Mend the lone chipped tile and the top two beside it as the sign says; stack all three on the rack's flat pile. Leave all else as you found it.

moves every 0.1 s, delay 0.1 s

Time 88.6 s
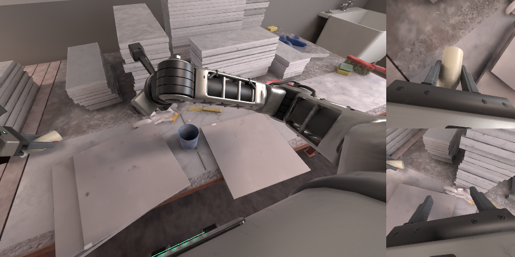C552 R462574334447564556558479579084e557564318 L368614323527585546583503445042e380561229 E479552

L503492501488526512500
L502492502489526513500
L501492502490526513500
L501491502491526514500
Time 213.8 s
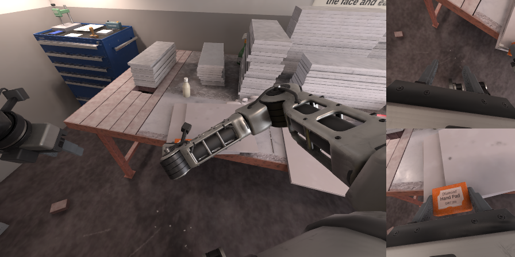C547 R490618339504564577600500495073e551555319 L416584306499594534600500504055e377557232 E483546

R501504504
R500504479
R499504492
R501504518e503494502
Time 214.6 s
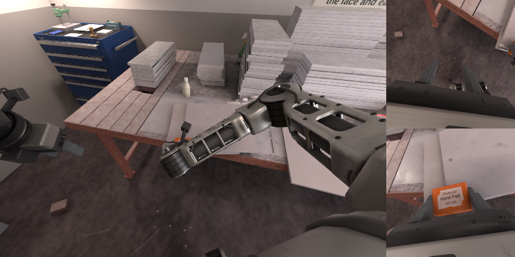C547 R490618339504564577600500495073e551555319 L416584306499594534600500504055e377557232 E483546

R501504507
R500504482e495503499
R500504493
R501504518
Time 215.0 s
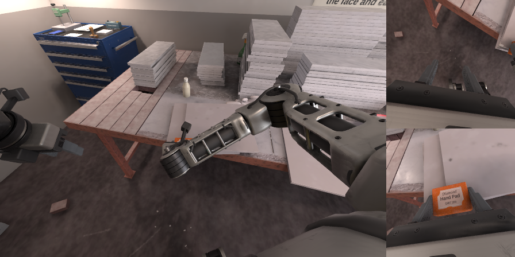C547 R490618340504564577600500495073e551555319 L416584306499594534600500504055e377557232 E483546

R501504507
R500504482
R500504493e498501500
R501504517e503494502
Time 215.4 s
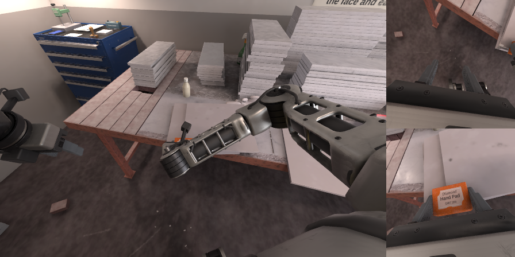C547 R490618339503564577600500496073e551555319 L416584306499594534600500504055e377557232 E483546

R501504506e501497501
R500501480
R499486483
R500472505
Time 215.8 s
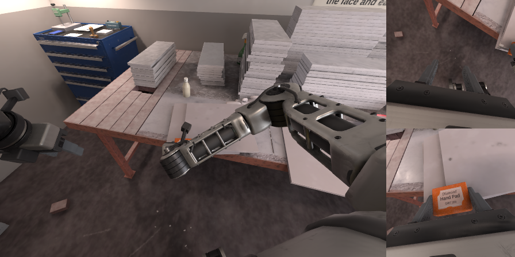C547 R490618338504564576600500496073e551555319 L416584306499594534600500504055e377557232 E483546

R501476513
R500491506
hold
hold
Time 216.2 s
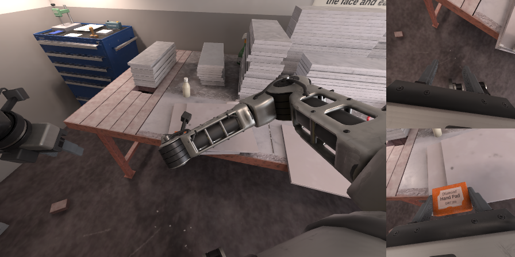C547 R490610341504565576600500495073e553551320 L416584306499594534600500504055e377557232 E483546

hold
hold
R500500499
hold
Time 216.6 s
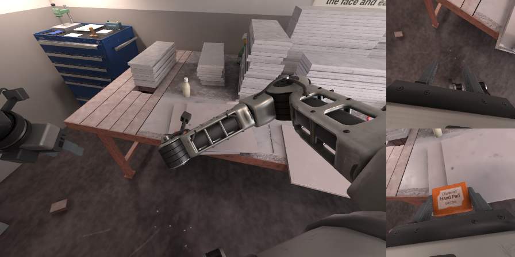C547 R490610341504564576600500495073e553551320 L416584306499594534600500504055e377557232 E483546

hold
hold
R505498505493489496500e517484503
R510495510487478492500e534472503
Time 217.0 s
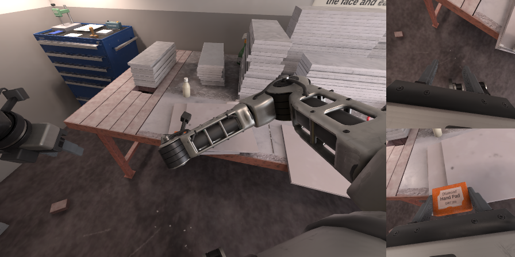C547 R490610341503566576600499497073e553551320 L416584306499594534600500504055e377557232 E483546

R513492513484474490500e541466501
R513492511483473490500
R512492511483473489500
R513492511484474489500
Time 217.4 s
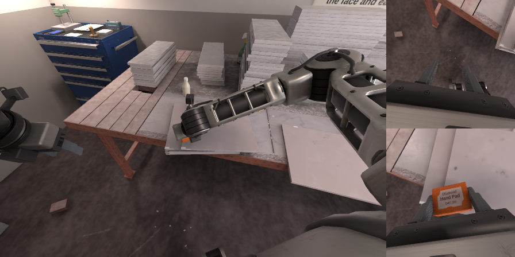C547 R495606346488582556592489537073e568537320 L416583306499594534600500504055e377557232 E483546

R514493511484474489500
R514494511485474489500
R515495511487474488500
R516496511488474486500
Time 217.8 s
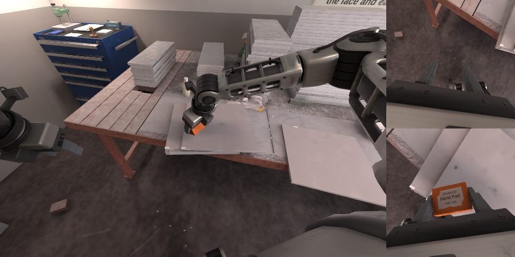C547 R501603351486594530569488571073e575529318 L416583306499594534600500504055e377557232 E483546

R516496511490474485500
R517498512491474484500e485492504
R518499513493474483500
R518500514495474483500
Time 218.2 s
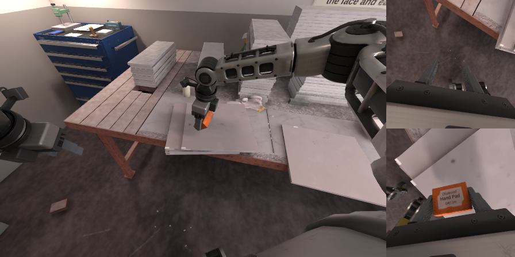C547 R509602357499599513535488593073e572526319 L416583306499594534600500504055e377557232 E483546

R518502514497474482500
R518503515499474482500
R518504516501474481500
R518505518503473481500
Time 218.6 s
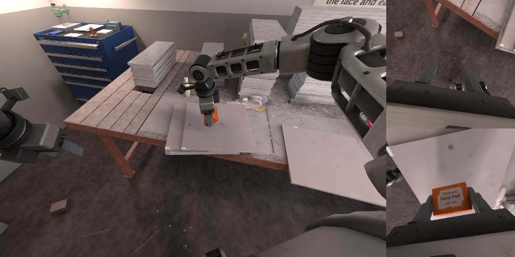C547 R516603363521597513494488599073e564526321 L416584306499594534600500504055e377557232 E483546

R518505519504473481500e486497502
R517505518504474481500
R516505518504474481500
R515507518503475482500e498510501
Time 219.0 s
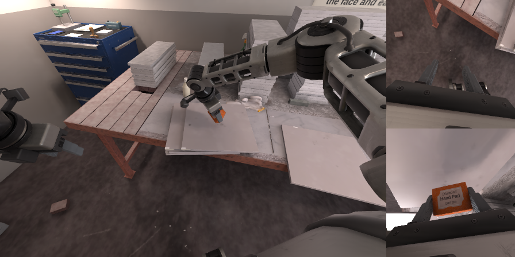C547 R524606371539587530453491588073e559525322 L416584306499594534600500504055e377557232 E483546

R513512516503479485500e501516501
R510517512503484489500e504519501
R505520506502491494500e500517500
R502520502501497498500e497514500
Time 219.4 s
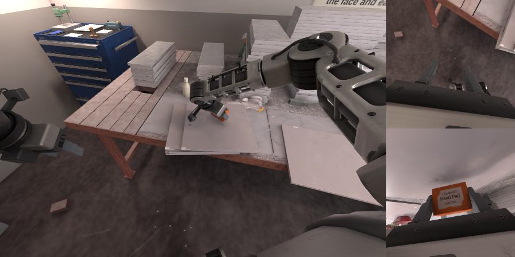C547 R529612377545577545429500570073e558531322 L416584306499594534600500504055e377557232 E483546

R500513500
R500505499500500500537
hold
hold
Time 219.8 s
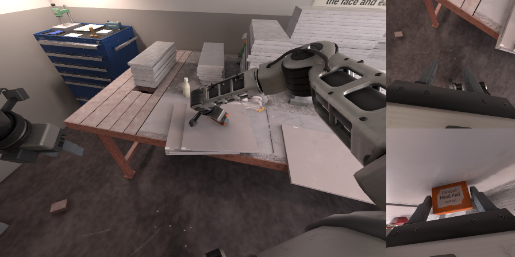C547 R529616377545576546428500570101e558535322 L416584306499594534600500504055e377557232 E483546

hold
R500500500498500502500
R500501500491500509500
R500503501483500517500
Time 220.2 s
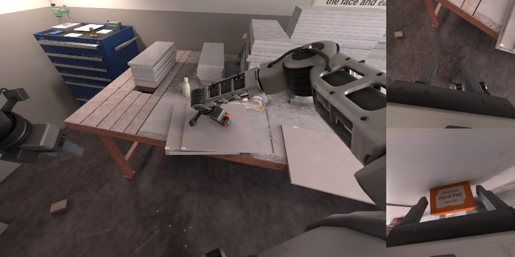C547 R529616377543579544428500569110e558535322 L416584306499594534600500504055e377557232 E483546

R500503500478500521500
R499503499477500522500
R499502499478500522500
R499501499479500521500
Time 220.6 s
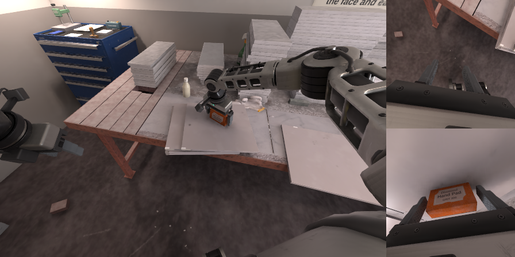C547 R529617377516598515428500570110e567536321 L416584306499594534600500504055e377557232 E483546

R499500500487500513500
R499500500496499505497
hold
R501500499500500500497
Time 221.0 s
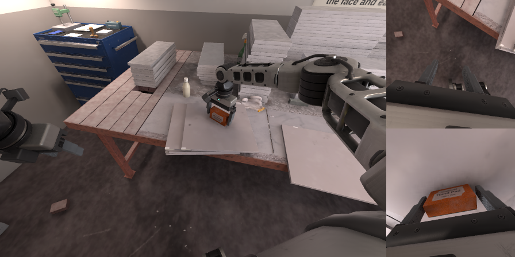C547 R528617377499600500428499569107e568540320 L416584306499594534600500504055e377557232 E483546

hold
R500500500500500500497
hold
R500500500500500500497
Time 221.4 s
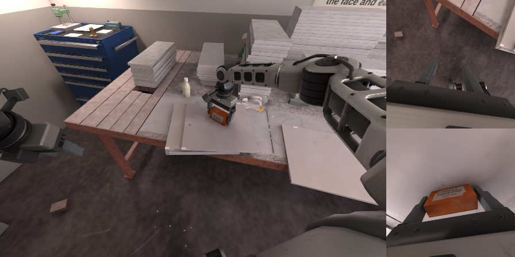C547 R529617376499600500428499570101e568540320 L416584306499594534600500504055e377557232 E483546

hold
R500500500500500499497
hold
R500500500500500500497
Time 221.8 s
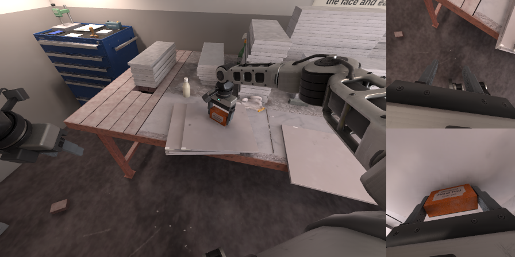C547 R528617376500600500428500569095e568540320 L416584306499594534600500504055e377557232 E483546

R500500500
R500500500500500500497
hold
R500500500500500500497
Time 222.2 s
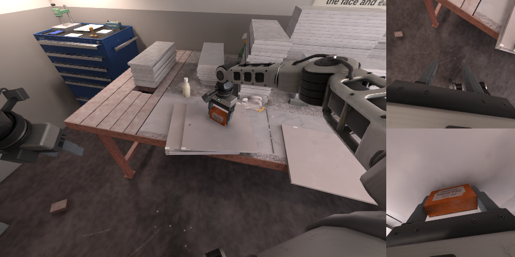C547 R529617376500600500428500570089e568540320 L416584306499594534600500504055e377557232 E483546

hold
R500500500500500500497
hold
R500500500500500500497
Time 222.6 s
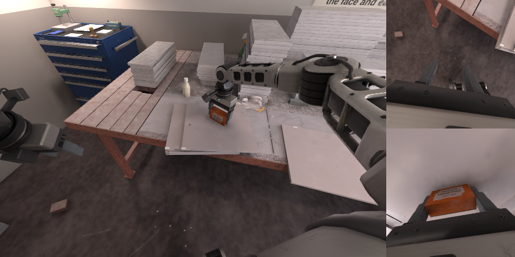C547 R528617376500600500428500570085e568540320 L416584306499594534600500504055e377557232 E483546

hold
R500500500500500500497
hold
R500501500500500500497
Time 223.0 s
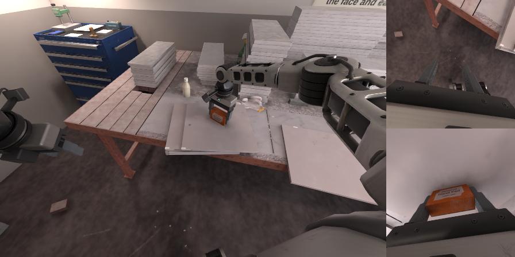C547 R528617376500600500428500570082e568540320 L416584306499594534600500504055e377557232 E483546

hold
R500501500500500500497
hold
R500501500500500500497
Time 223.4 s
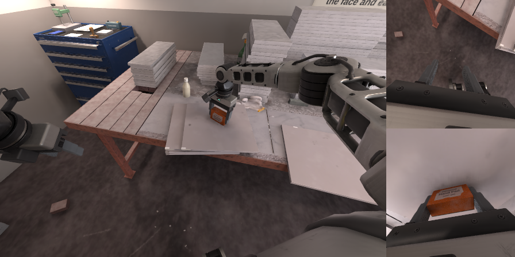C547 R528617377500600500428500570079e568540320 L416584306499594534600500504055e377557232 E483546

hold
R500501500500500500497
R499498500
R497487496500498500497
